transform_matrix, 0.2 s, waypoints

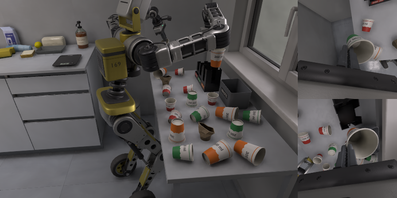R 486 -63 1033, 10 -5 -99, 91 -40 11, 3. L 418 361 992, 42 0 -91, -64 -71 -30, 4. Base. Camera -296 -1024 1431, 33 79 -51, 92 -40 -4
right matrix: 0.398 0.912 0.095 0.486 0.917 -0.396 -0.049 -0.063 -0.007 0.107 -0.994 1.033; gripper: 0.003
left matrix: 0.642 -0.639 0.423 0.418 -0.706 -0.708 0.001 0.361 0.299 -0.299 -0.906 0.992; gripper: 0.004
base: 0.000 0.000 0.000

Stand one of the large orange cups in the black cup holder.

right matrix: 0.313 0.944 0.107 0.511 0.950 -0.311 -0.037 -0.016 -0.002 0.114 -0.994 1.024; gripper: 0.000
left matrix: 0.643 -0.639 0.422 0.418 -0.705 -0.709 0.000 0.361 0.300 -0.297 -0.906 0.992; gripper: 0.000
